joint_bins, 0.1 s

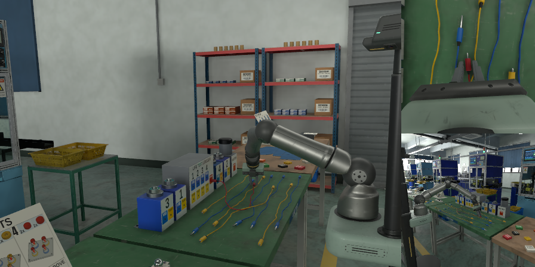R joints -2 65 -58 86 53 40 14, 557 -412 20, 8 -41 -91, -98 -19 0, 20. Torso joints 520. Base. Camera 52 1442 587, 40 -91 -15, -92 -40 -3

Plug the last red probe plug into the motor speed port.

128 128 128 128 128 128 128 46 128 128 128 128
